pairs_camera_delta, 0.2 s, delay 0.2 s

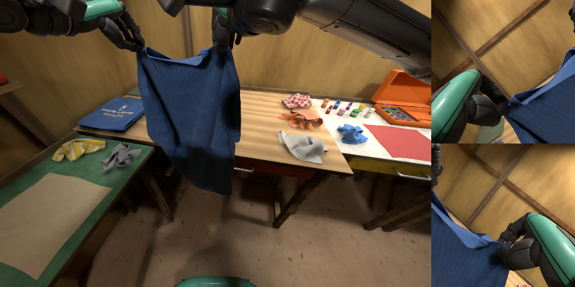R 9 -218 333, -11 15 98, -14 -98 14, 0, tips 17 46 121, 20 61 126, 3 60 125, -13 55 121, -28 56 109. L -192 -237 362, 22 19 96, -28 95 -12, 0, tips 15 -49 120, 17 -56 125, 3 -57 126, -13 -49 121, -28 -51 109. Base. Head 0 34. Camera 1282, 0 -73 -68

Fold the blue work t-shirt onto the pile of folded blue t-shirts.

R: position x=+2 y=+42 z=+50 rotation rx=-3.1 ry=+0.5 rz=-0.6 thumb thumb_x=+3 thumb_y=+24 thumb_z=-13 index index_x=+0 index_y=-21 index_z=-8 middle middle_x=+1 middle_y=-9 middle_z=-4 ring ring_x=+0 ring_y=+0 ring_z=+0 | L: position x=+2 y=+42 z=+50 rotation rx=-2.8 ry=-0.9 rz=+1.0 thumb thumb_x=+4 thumb_y=-20 thumb_z=-11 index index_x=+3 index_y=+19 index_z=-8 middle middle_x=+2 middle_y=+11 middle_z=-5 ring ring_x=+0 ring_y=+0 ring_z=+0 little little_x=+0 little_y=+0 little_z=+0 | base forward=+0 left=+0 turn_left=+0.0
